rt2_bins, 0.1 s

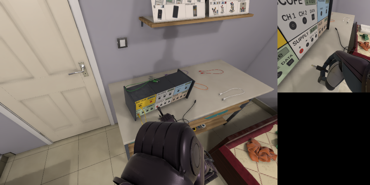R 129 -560 843, 54 -14 -83, -59 -77 -25, 0, tips 14 29 89, 16 46 90, 5 38 53, -9 36 47, -18 35 43. Base. Head -65 44. Camera 83 -77 1561, 30 -65 -70, -91 -42 0

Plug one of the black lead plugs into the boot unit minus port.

0 138 139 128 150 116 127 254 128 128 128 128 128 128 128 128 128 128 128 128 128 128 128 128 128 128 128 128
